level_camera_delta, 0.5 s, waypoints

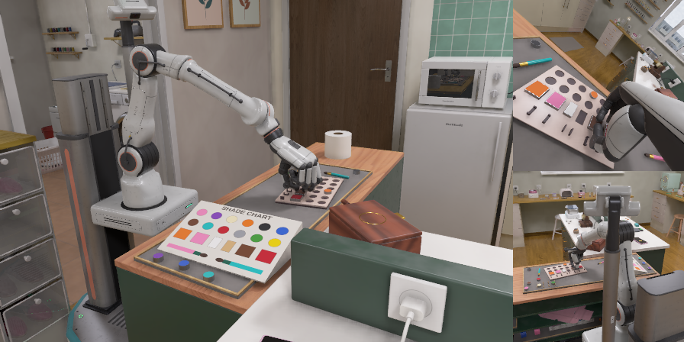R 124 511 1256, 0 100 1, 91 0 -41, 0, tips 24 52 154, 26 80 156, 9 62 104, -14 57 92, -30 56 83. Base. Camera 535, -1 33 95, 100 4 0

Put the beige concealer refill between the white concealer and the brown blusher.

R322490420482477506522t500484501i498517500m500500501r500500502l501500500 B500500500
